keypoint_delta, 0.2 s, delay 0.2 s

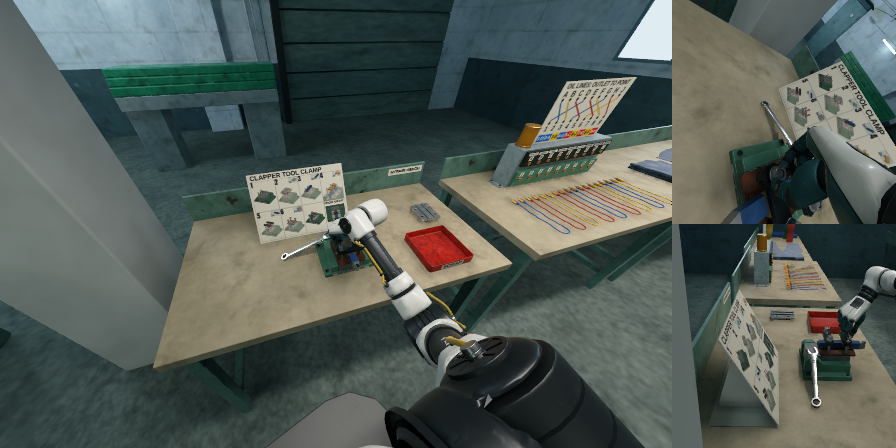R 17 574 557, 9 99 13, -85 1 53, 6, tips 15 31 124, 16 60 126, 7 45 63, -10 41 57, -22 41 51. Base. Camera 1568, 0 65 76, 100 0 0

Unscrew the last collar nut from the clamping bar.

R521501489458497541465496500t502514495i502484494m500500500r500500500l500501499 B500500500
